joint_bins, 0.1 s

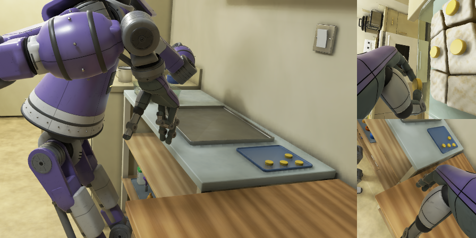R joints 139 118 -107 133 99 -88 -37, 236 -382 178, -15 -21 -97, 56 79 -26, 96, tips 15 -12 123, 23 106 124, 6 106 125, -10 40 66. L joints 66 28 91 80 -98 -101 34, 57 589 76, -18 -55 -82, 94 -33 1, 10, tips 17 -29 107, 18 -63 107, 6 -45 64, -10 -42 57. Torso joints 478. Base. Camera 360 -1107 441, -8 95 -29, 99 11 7

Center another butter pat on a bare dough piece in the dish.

128 128 128 128 128 128 128 255 128 128 128 128 128 128 128 128 128 128 128 128 128 128 128 128 128 128 128 19 128 129 128 127 127 129 128 128 129 128 128 128 128 128 128 128
